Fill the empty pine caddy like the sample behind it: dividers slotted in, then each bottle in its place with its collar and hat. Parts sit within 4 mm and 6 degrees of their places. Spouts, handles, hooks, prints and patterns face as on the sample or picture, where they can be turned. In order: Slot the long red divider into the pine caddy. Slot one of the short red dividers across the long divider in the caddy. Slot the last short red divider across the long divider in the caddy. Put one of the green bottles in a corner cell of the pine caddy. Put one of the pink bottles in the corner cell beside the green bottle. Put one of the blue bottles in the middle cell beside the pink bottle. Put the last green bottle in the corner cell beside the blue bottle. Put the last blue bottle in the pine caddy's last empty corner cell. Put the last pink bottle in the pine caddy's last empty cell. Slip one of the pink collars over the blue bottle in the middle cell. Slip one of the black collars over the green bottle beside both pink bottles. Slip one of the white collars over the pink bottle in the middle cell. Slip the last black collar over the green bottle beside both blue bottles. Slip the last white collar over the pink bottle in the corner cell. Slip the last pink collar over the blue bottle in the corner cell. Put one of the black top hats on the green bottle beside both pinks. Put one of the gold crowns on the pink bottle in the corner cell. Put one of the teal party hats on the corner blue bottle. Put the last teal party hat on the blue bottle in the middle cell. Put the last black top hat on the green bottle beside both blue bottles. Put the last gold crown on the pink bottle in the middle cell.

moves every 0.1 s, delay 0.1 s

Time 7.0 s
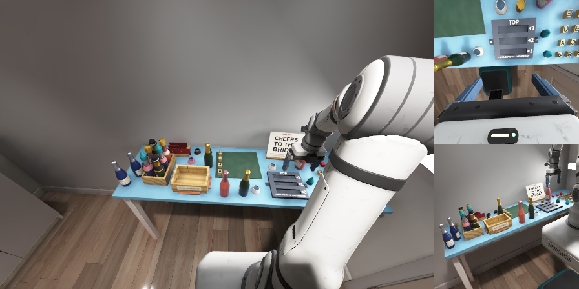C541 R590637355500600499600500498110e555524288 E501542

hold
B500500504
B500500514
B500500531
R499500500 B500500550
B500500568
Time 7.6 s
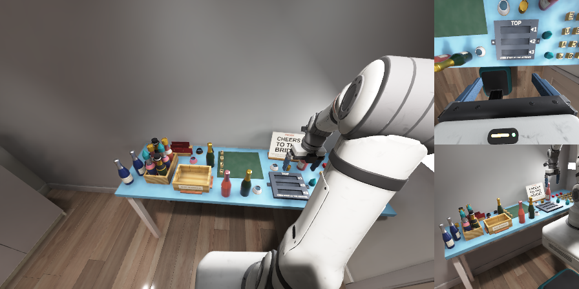C541 R590637355499600499600501498110e555524288 E501542

R498500501 B500501583
B500501595
B501502604
B501503609
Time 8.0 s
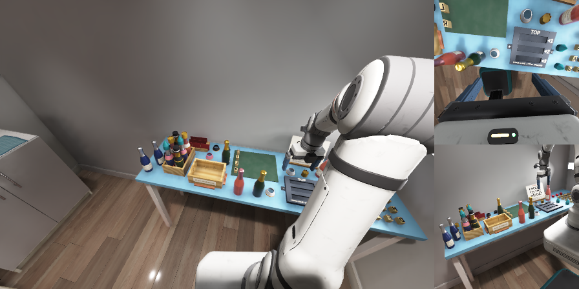C541 R589637356500600499600500498110e555524288 E501542

B501504609
R499500500500499500500 B501505605
B500506595
R500500500500500500500 B500507582
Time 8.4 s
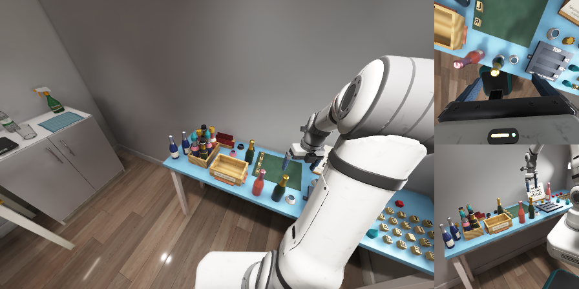C541 R589637355500600499600500499110e555524288 E501542

B500509567
R501500500 B501510548
B502510531
B508511524
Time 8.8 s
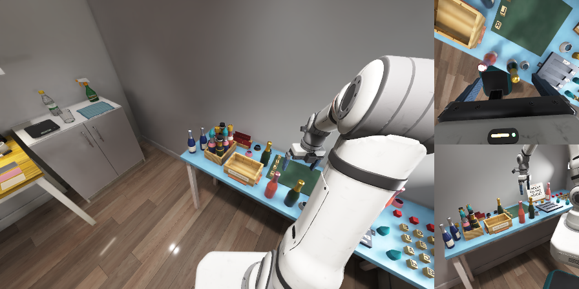C541 R589637356500600499600500498110e555524288 E501542

R500500500 B517512526
B528511530
B538510531
B545510535
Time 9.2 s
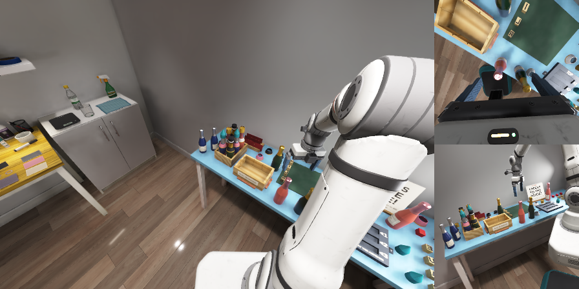C541 R589637356500600500600500498110e555524288 E501542

B550510542
B552510547
B552510550
B549510550
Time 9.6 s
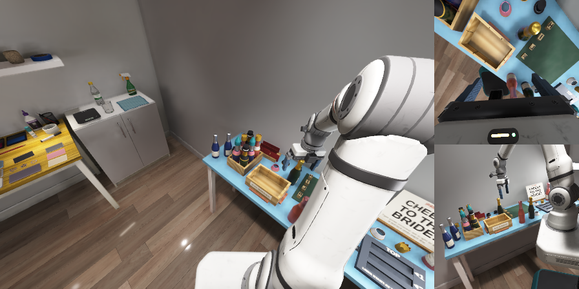C541 R589637355500600499600500498110e555524288 E501542

B543511546
B535511534
B525512522
B515513508
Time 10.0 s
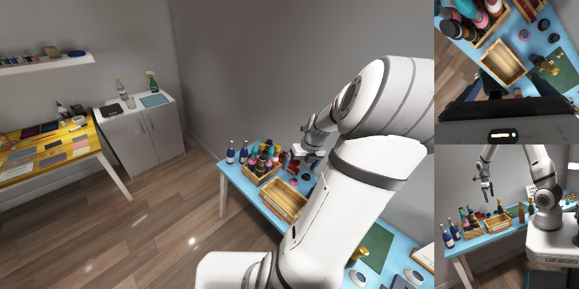C541 R589637355500600499600500499110e555524287 E501542

R502499498
hold
R501499499
hold
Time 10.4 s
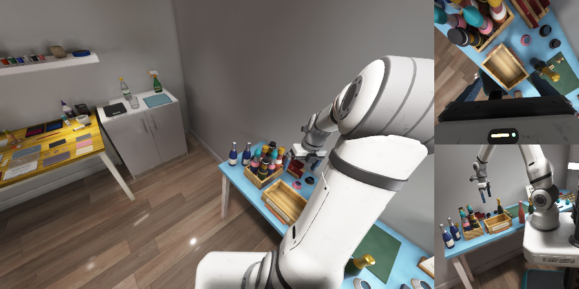C541 R590637355500600499600500498110e555524288 E501542

hold
hold
hold
R504503508500498500500 B500500500
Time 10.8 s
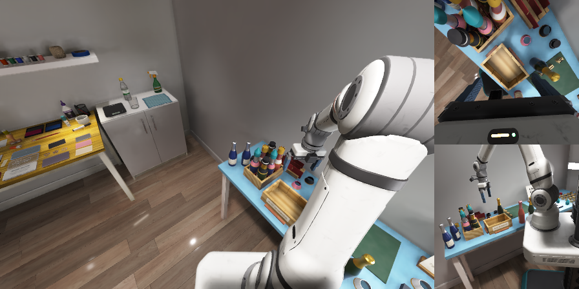C541 R590637355500600499600500498110e555524288 E501542

R508506518501495499460
R515512532501490499460
R520516542500486500460
R524521550500480500460
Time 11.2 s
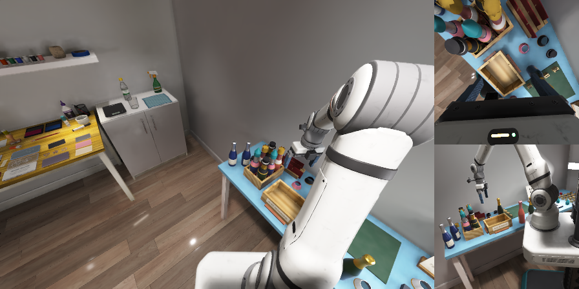C541 R595640367500600500599500511098e560529298 E501542

R526526555500476500460
R526529555500474500460
R525531553500474500460
R522533548501477499460
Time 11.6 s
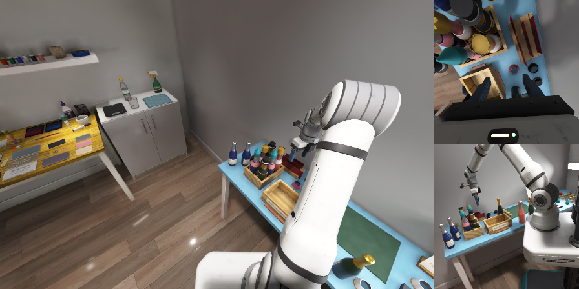C541 R605652388499600499590501544062e569544318 E501542

R519532541501481499460
R513526528501488500465
R508520517501493500500
R503511507
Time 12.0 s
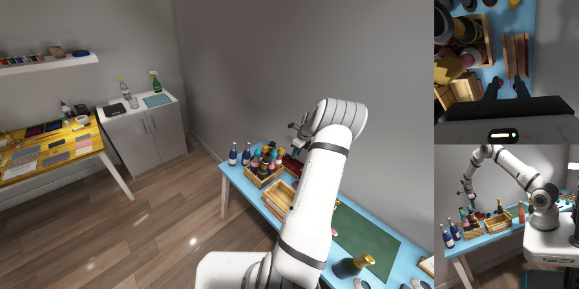C541 R611663400500600500580501560026e575557328 E501542

hold
hold
R500499499500500500500
hold
R500504500
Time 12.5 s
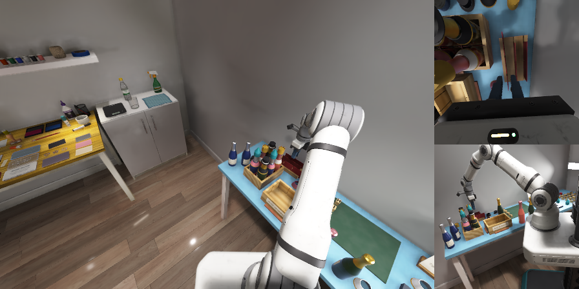C541 R612664401500600500579500561018e575558329 E501542

R499513500500499500500
R499523500
R498530500500499500500
R499534500
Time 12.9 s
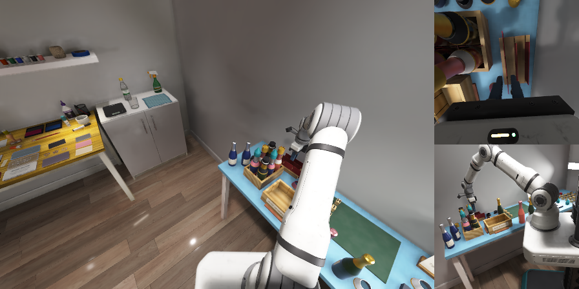C541 R611672401500600500579500561018e576561332 E501542

R499535500
R500531500
R500524500
R500514500
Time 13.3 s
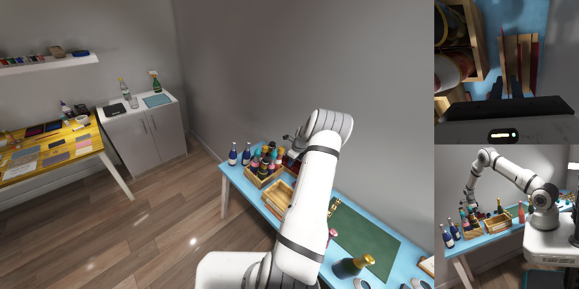C541 R611684401500600500579500562018e578568335 E501542

R500506500
hold
hold
R500500500500500500483
hold
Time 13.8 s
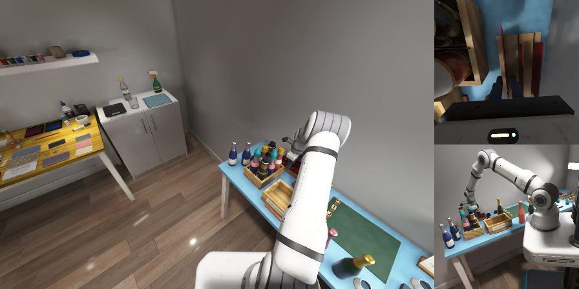C541 R611686401500600500579500562018e578569336 E501542

hold
hold
hold
hold
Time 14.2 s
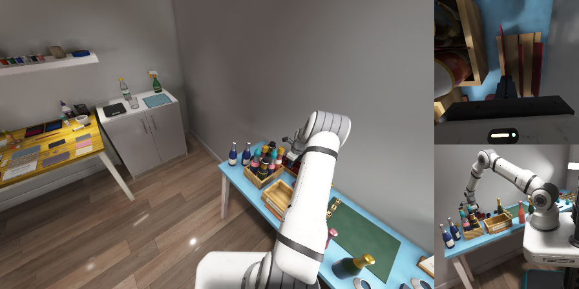C541 R611686401500600500579500562001e578569336 E501542

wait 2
R500491499
R500481498
R503466494
R506456487
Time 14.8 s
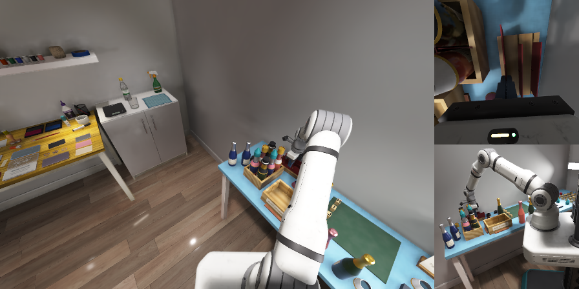C541 R611681400500600500579500562000e577565333 E501542

R509449477
R510448468
R509448463
R506448461
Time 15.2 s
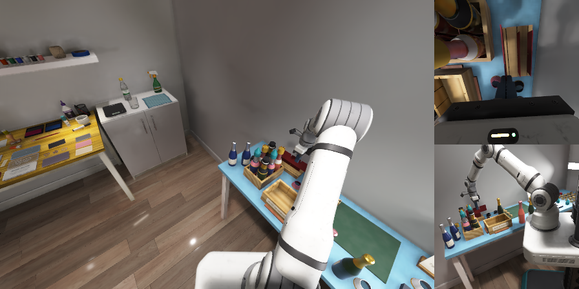C541 R614661391500600501579500562000e575549321 E501542

R501449460
R496450460
R490454460499501500500
R484462459
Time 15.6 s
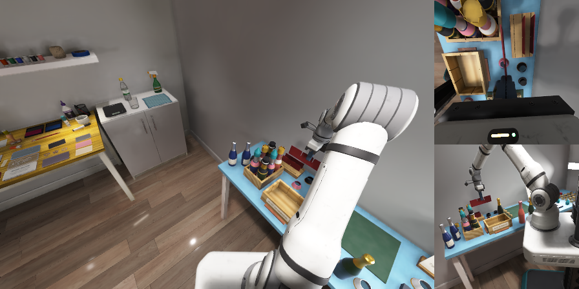C541 R614641375500600501579500562000e569535304 E501542

R479480460
R476500461
R473523465
R472539468
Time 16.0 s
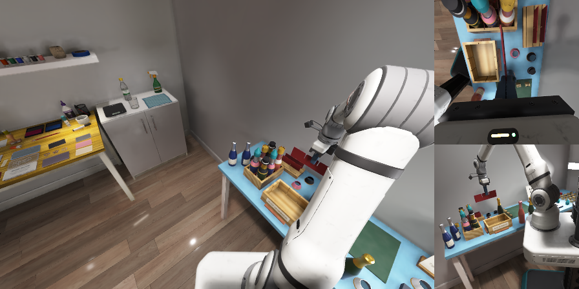C541 R606635359500600500579500561000e562527292 E501542

R471548470
R471549472
R473546475500501500500
R477541479
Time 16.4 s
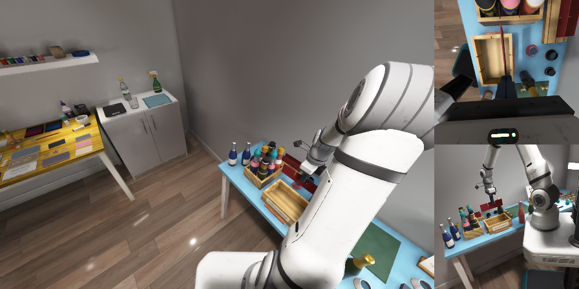C541 R594654347500600500579500561000e561528294 E501542

R484531485
R490521491
R495513496
R498508499
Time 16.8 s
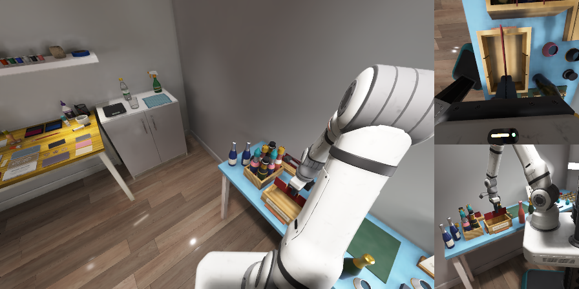C541 R588666342500600500580500560000e562530298 E501542

R500504500
R500503500
hold
hold
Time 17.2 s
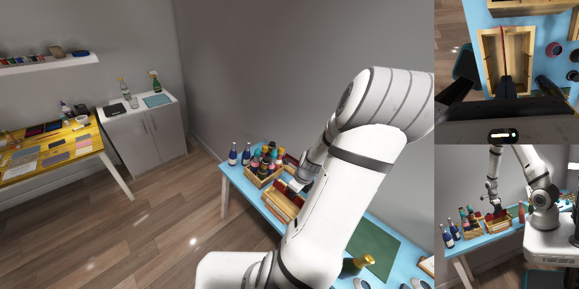C541 R588668342500600500580500560000e563530299 E501542

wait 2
R501501501
R503503502500501500500
R503505502500502500500
R502505502
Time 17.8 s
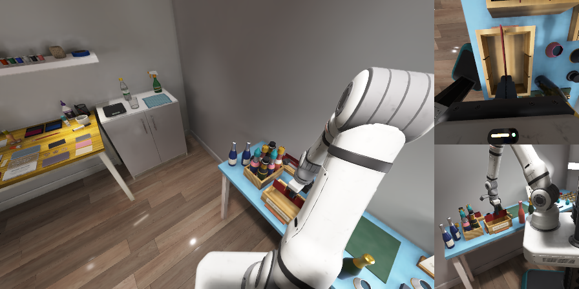C541 R589669342500600500580500559000e564531300 E501542

R500504501
R500504500
R500505499
R500505499
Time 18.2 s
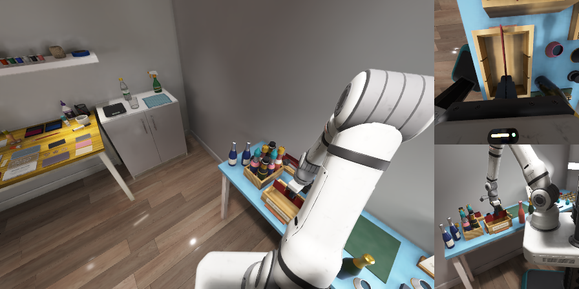C541 R589671343500600500581500559000e565532301 E501542

R500504500
hold
hold
hold
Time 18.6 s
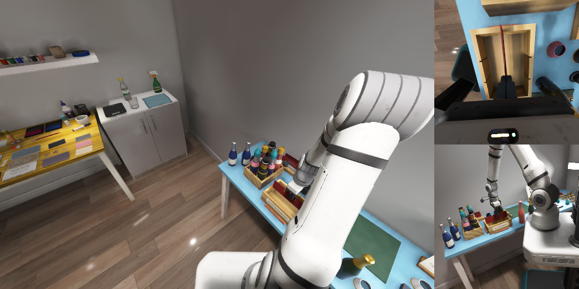C541 R589672342500600500581500559000e565533302 E501542

R500508500
R500516500
R500522500
R500522500
R500520499
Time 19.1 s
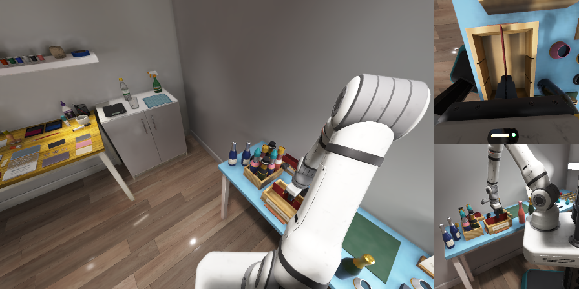C541 R589678342500600500581500559000e568537308 E501542

R500517500
R500514500
R500510500
R500505500
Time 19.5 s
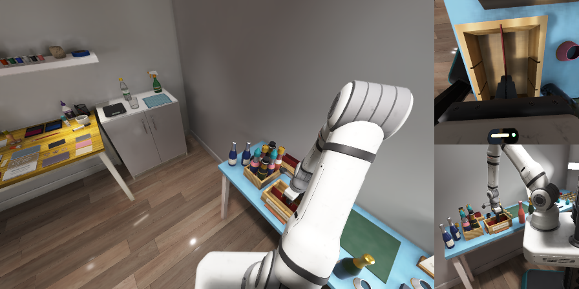C541 R589685342500600500581500559000e571540312 E501542

hold
hold
R500501500500500500517
R500500500
